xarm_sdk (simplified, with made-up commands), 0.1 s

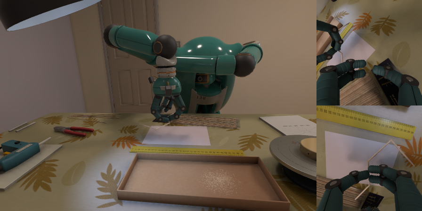R 519 -273 52, -1 -1 -100, 1 -100 1, 0, tips 0 -8 130, 12 6 131, -12 6 131. L 396 -285 46, 58 -25 -78, -78 -44 -44, 13, tips 0 15 129, 12 -14 131, -12 -14 131. Camera 1091 -332 266, -96 5 -27, 7 100 -6
right.set_servo_cartesian([519.4, -273.3, 52.1, 179.5, 0.3, 0.4])
right.set_gripper_position(0)
right.move_thumb(0.0, -8.1, 130.3)
right.move_index(11.5, 5.8, 131.3)
right.move_middle(-11.5, 5.7, 131.4)
left.set_servo_cartesian([396.4, -285.2, 46.2, -150.5, -26.7, -75.0])
left.set_gripper_position(85)
left.move_thumb(0.0, 15.4, 129.5)
left.move_index(11.5, -14.4, 130.9)
left.move_middle(-11.5, -14.4, 130.9)

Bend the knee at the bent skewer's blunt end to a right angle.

right.set_servo_cartesian([519.4, -273.6, 52.2, 179.7, 0.5, -1.9])
right.move_thumb(0.0, -0.1, 124.8)
right.move_index(11.5, -1.1, 126.9)
right.move_middle(-11.5, -1.2, 127.0)
left.set_servo_cartesian([396.4, -285.2, 46.1, -150.5, -26.7, -74.9])
left.move_thumb(0.0, 15.9, 128.8)
left.move_index(11.5, -14.6, 130.1)
left.move_middle(-11.5, -14.6, 130.1)
